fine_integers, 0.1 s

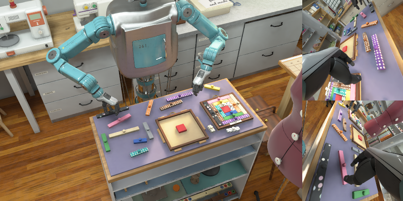R 361 -310 81, 13 -8 -99, 52 85 0, 23, tips 15 21 125, 15 73 126, 6 44 74. L 383 200 83, 9 6 -99, -54 84 0, 23, tips 15 -21 125, 15 -73 125, 6 -44 75. Base. Camera 1480 -440 1293, -67 21 -71, 34 94 -3
36117,-30951,8133,8139,28851,-644,2260,1503,2064,12465,1516,7290,12579,645,4357,7439,38309,20017,8288,-8499,29146,479,2264,1510,-2056,12451,1516,-7263,12525,616,-4377,7459,0,0,0

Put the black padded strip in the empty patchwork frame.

34477,-30586,8064,6032,28357,-752,2273,1484,2062,12468,1505,7313,12581,665,4358,7429,36955,18155,8111,-6253,28791,651,2273,1534,-2017,12442,1535,-7219,12520,611,-4332,7452,-12,26,2
